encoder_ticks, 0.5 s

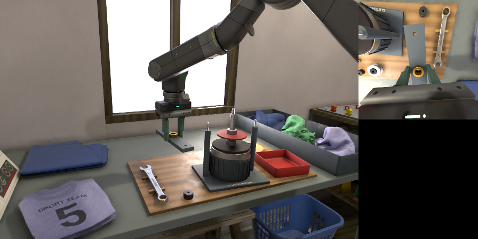R joints -29 63 52 0 65 29, 675 269 142, 0 0 -100, -1 100 0, 42. Torso joints 501. Base. Camera -19 618 423, 85 -45 -28, -47 -88 2
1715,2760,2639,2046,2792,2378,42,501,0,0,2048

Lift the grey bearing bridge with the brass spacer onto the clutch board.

1715,2816,2643,2046,2731,2378,32,501,0,0,2048
